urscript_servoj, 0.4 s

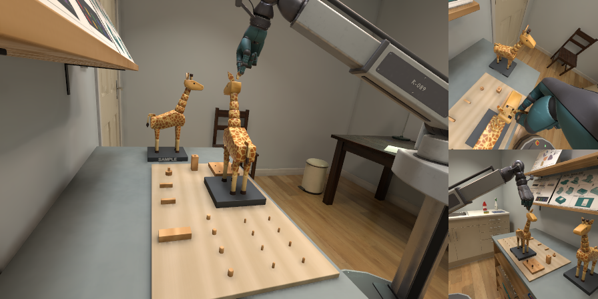R joints 2 116 217 -12 -102 70, 734 -29 392, 4 40 -92, 32 -87 -37, 0, tips 16 41 122, 17 56 121, 7 33 70, -8 28 65, -16 31 56. Torso joints 609. Camera 732 745 354, 4 -96 -28, -99 -7 10
servoj([0.0264, 2.0231, 0.217, -0.2066, -1.7838, 1.2151])
rq_move(255)
set_thumb([0.016, 0.041, 0.122])
set_index([0.017, 0.056, 0.121])
set_middle([0.007, 0.033, 0.070])
set_ring([-0.008, 0.028, 0.065])
set_little([-0.016, 0.031, 0.056])
set_torso([0.609])

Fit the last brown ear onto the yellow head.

servoj([0.0229, 2.0212, 0.220, -0.2064, -1.7850, 1.2232])
rq_move(254)
set_thumb([0.018, 0.054, 0.117])
set_index([0.019, 0.046, 0.118])
set_middle([0.007, 0.032, 0.069])
set_ring([-0.008, 0.028, 0.064])
set_little([-0.016, 0.031, 0.058])
